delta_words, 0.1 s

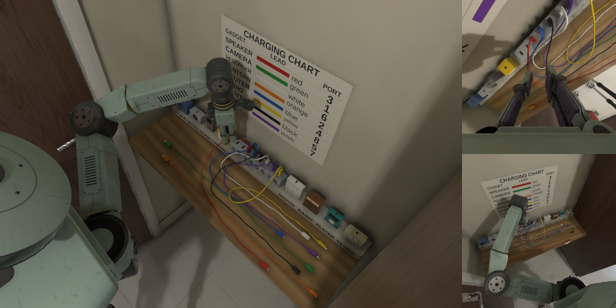R -1 771 688, 9 99 10, 5 9 -99, 24. Base. Camera 960, 1 79 62, 100 -1 0

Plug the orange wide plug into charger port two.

R left 35 down 2 away 1 tipnear 2 ccw 21 tipright 2
